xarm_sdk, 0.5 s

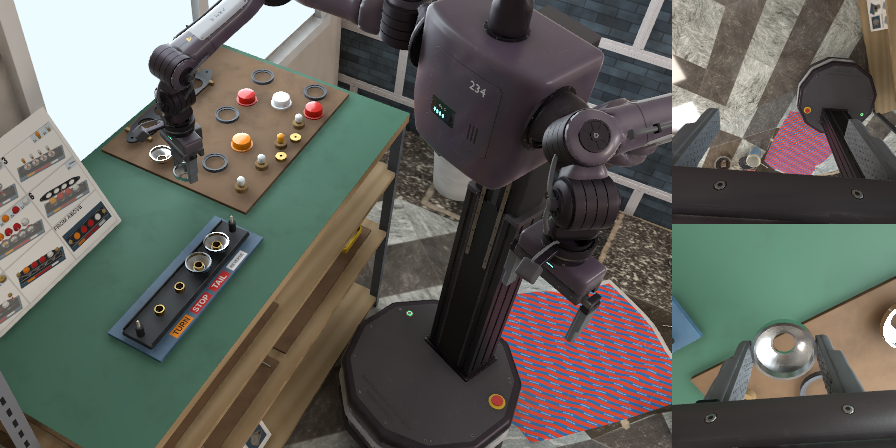R 469 -467 80, 0 0 -100, 2 -100 0, 54. L 340 381 409, 0 0 -100, 0 -100 0, 110. Base. Camera 990 677 1247, -44 -51 -74, -79 61 5
right.set_servo_cartesian([468.8, -467.2, 79.6, -179.9, 0.2, 1.3])
right.set_gripper_position(415)
left.set_servo_cartesian([339.7, 381.1, 408.7, 180.0, 0.1, 0.0])
left.set_gripper_position(850)
base.move(0.0, 0.0, 0.0)

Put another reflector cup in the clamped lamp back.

right.set_servo_cartesian([553.6, -336.8, 84.9, -179.9, 0.0, 15.8])
right.set_gripper_position(373)
left.set_servo_cartesian([340.3, 382.1, 408.7, 179.9, 0.0, 0.0])
